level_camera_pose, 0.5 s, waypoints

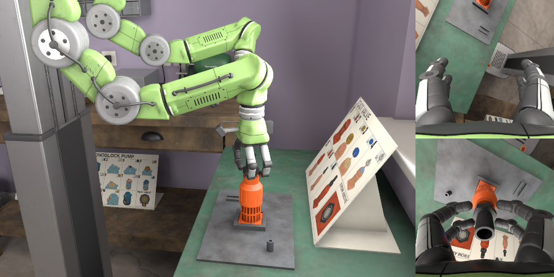R 96 417 871, 0 100 0, -24 0 97, 37, tips 18 -27 130, 18 26 131, -18 26 131, -18 -27 131. L 84 328 1181, -16 88 -44, -94 -27 -21, 126, tips 18 74 147, 18 -74 147, -18 -74 147, -18 74 147. Base. Camera 564, -1 34 94, 100 3 0
R524604468500600500476500597037t500500500i500500500m500500500r500500500 L521582545484588456406473479126t500500500i500500500m500500500r500500500 B500500500

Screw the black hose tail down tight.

R524604468500600499401501517036t500501500m500499500
